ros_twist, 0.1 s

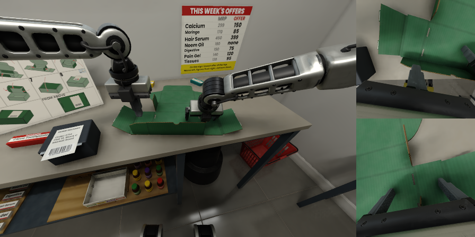R 512 -98 18, 47 0 -88, 0 -100 0, 110. L 437 135 108, 6 -3 -100, 0 -100 3, 0. Base. Head 0 42. Camera 121 0 365, 74 0 -67, 0 -100 0

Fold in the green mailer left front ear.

right_twist: {linear: {x: 0.000, y: 0.000, z: 0.000}, angular: {x: 0.00, y: 0.00, z: 0.00}}
right_gripper: {position: 0.110}
left_twist: {linear: {x: -0.142, y: 0.039, z: -0.119}, angular: {x: 0.04, y: -0.07, z: 0.00}}
left_gripper: {position: 0.000}
cmd_vel: {linear: {x: 0.000, y: 0.000}, angular: {z: 0.00}}
head: {pan: 0.00, tilt: 0.00}
